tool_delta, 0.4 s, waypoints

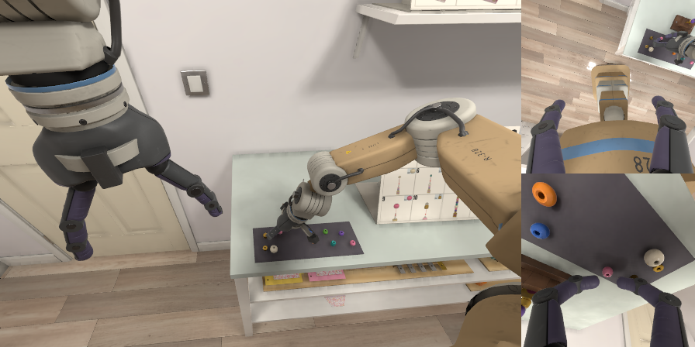R 58 589 388, -24 93 28, -76 0 -65, 22, tips 0 -20 130, 0 19 131. L -128 223 150, 0 100 0, 92 0 40, 126, tips 0 75 146, 0 -74 147. Base. Camera 607, 0 67 74, 100 0 0

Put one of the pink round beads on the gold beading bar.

R505500515500500500489t500506500i500495500 L500500500500500500500 B500500500
